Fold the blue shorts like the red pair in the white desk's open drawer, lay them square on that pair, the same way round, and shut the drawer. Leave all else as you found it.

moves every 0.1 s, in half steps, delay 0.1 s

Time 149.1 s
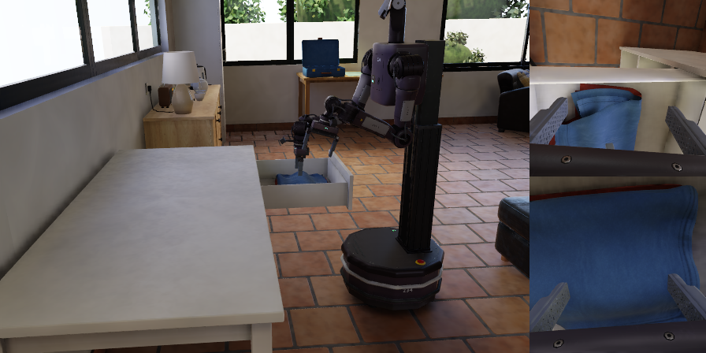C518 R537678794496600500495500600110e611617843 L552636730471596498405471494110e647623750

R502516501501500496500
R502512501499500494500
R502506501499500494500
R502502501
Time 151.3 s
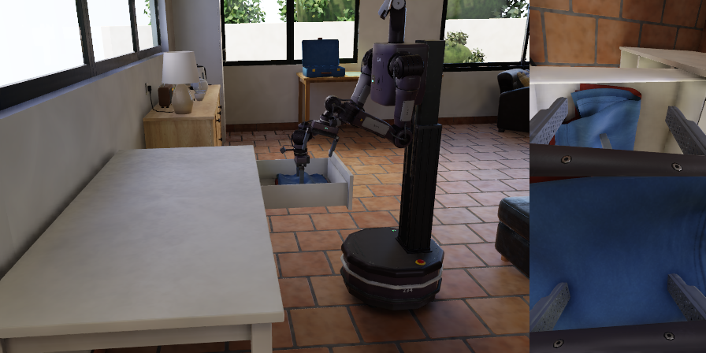C518 R539688794499600501495499600110e610617844 L552636730471596498405471494110e646623750

R509510502
R509510502
R510512503
R512512501
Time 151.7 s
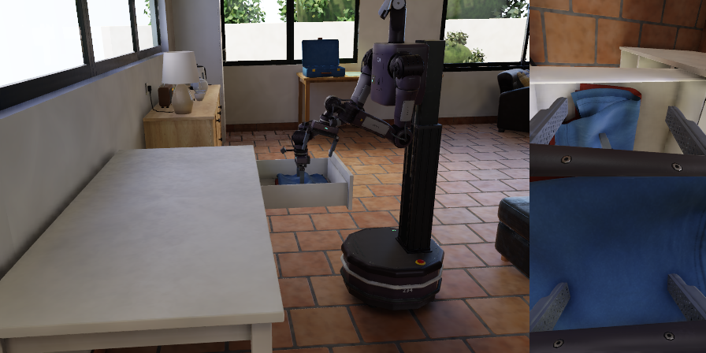C518 R540688794499600501495498600110e610617844 L552636730471596498405471494110e646623750

hold
hold
hold
R507506500497500498500
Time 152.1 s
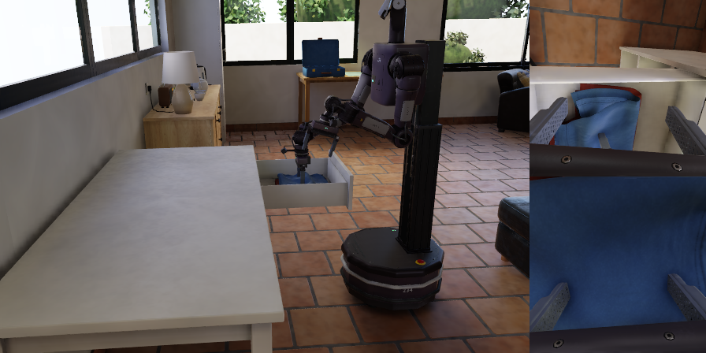C518 R540689794499600502495498600110e610617844 L552636730471596498405471494110e646623750

R507502500
R506498502
R504490501496500499500
R504482501
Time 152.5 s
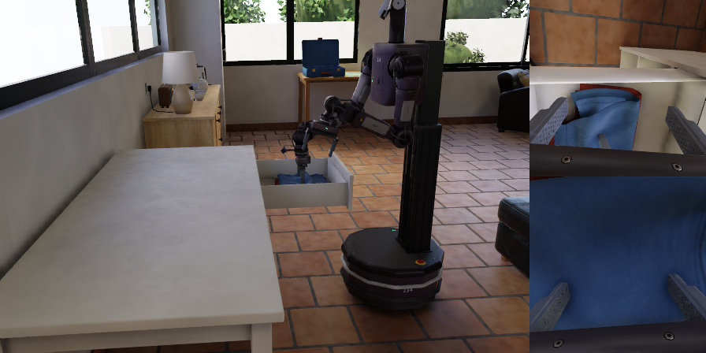C518 R541687794500600500496500600110e611617844 L552636730471596498405471494110e646623750

R504476501
R503468500497500500500
R502462501498500506500
R505452504499500512500
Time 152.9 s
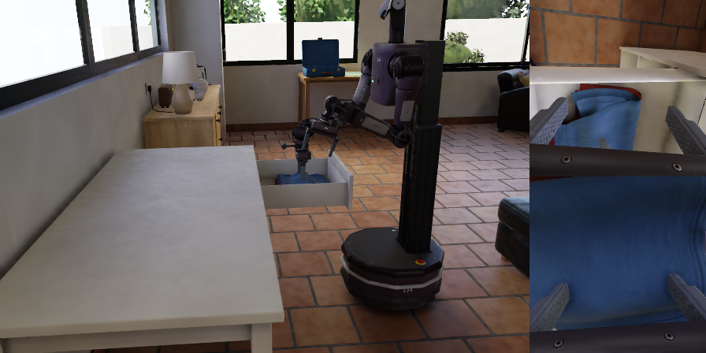C518 R541681794498600499496501600110e614618843 L552636730471596498405471494110e646623750

R509442504498500513500
R511436505498500513500
R514434505499500514500
R515432506500502517500
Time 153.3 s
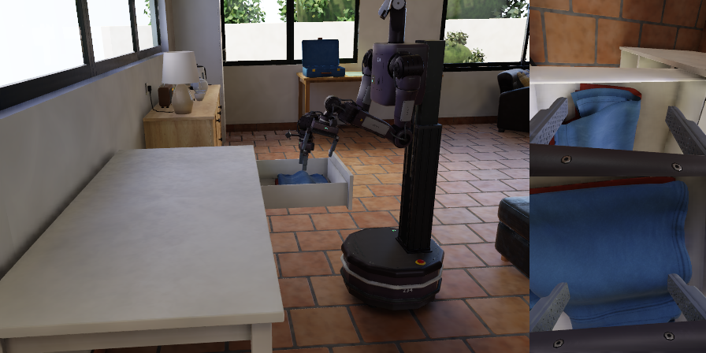C518 R543667795487599498496502600110e622621844 L552636730471596498405471494110e646623750

R520430507499500522500
R521430508499500524500
R525434511499500524500
R524440508498500523500
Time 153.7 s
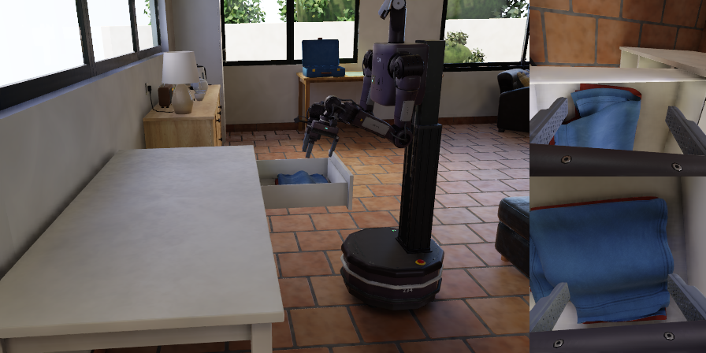C518 R547652797470595497496502600110e628623850 L552636730471596498405471494110e646623750

R522446507499500522500e509500549
R521452505500500517500e502498544
R521458505499500514500e501498536
R518464506499500514500e498496530
